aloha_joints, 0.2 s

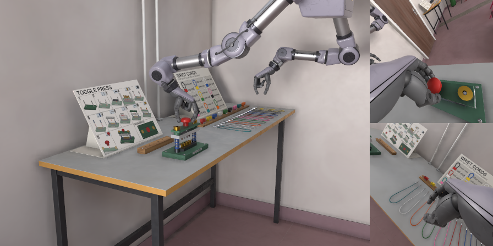R joints -23 22 119 31 -58 -5, 353 -299 183, -4 13 -99, 96 26 0, 13, tips 15 27 125, 22 67 126, 5 43 74, -11 40 66, -27 38 59. L joints 37 8 43 26 -111 -146, 466 312 142, 0 1 -100, 78 62 1, 40, tips 15 -19 125, 23 -74 125, 5 -73 125, -12 -43 55, -28 -40 51. Torso joints 674. Base. Camera -310 1688 496, 48 -85 -23, -87 -49 0
[0.645, 0.141, 0.742, 0.461, -1.934, -2.539, 0.41, 0.015, -0.019, 0.125, 0.023, -0.074, 0.125, 0.005, -0.073, 0.125, -0.012, -0.043, 0.055, -0.028, -0.040, 0.051, -0.401, 0.387, 2.077, 0.544, -1.010, -0.083, 0.14, 0.015, 0.027, 0.125, 0.022, 0.067, 0.126, 0.005, 0.043, 0.074, -0.011, 0.040, 0.066, -0.027, 0.038, 0.059, 0.674, 0.000, 0.000, 0.000]

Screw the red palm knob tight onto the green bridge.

[0.486, 0.241, 1.023, 0.778, -1.837, -2.042, 0.51, 0.015, -0.013, 0.125, 0.024, -0.080, 0.125, 0.005, -0.078, 0.125, -0.012, -0.042, 0.058, -0.028, -0.039, 0.053, -0.402, 0.387, 2.078, 0.543, -1.010, -0.082, 0.14, 0.015, 0.027, 0.125, 0.022, 0.067, 0.126, 0.005, 0.043, 0.074, -0.012, 0.040, 0.066, -0.027, 0.038, 0.059, 0.674, 0.000, 0.000, 0.000]
